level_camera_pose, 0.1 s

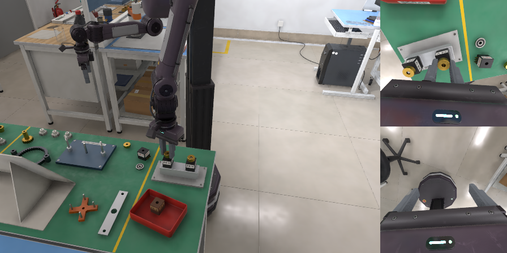R -502 622 1269, 0 100 0, -23 0 97, 110. L -75 660 738, 0 100 0, -85 0 52, 25. Base. Camera 1560, 0 59 80, 100 -1 0
R374656567500600500477500597110 L481665434500600500415500552025 B500500500

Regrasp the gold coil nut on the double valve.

L481665434500600500450500587000
